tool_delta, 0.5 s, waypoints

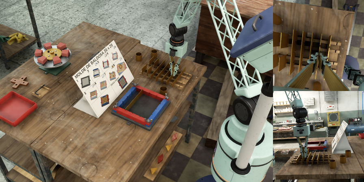R 246 1350 1642, 0 100 0, 85 0 -52, 2. Base. Camera 1403, 0 68 73, 100 0 0

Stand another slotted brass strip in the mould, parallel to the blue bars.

R480501431500500500498 B500500500
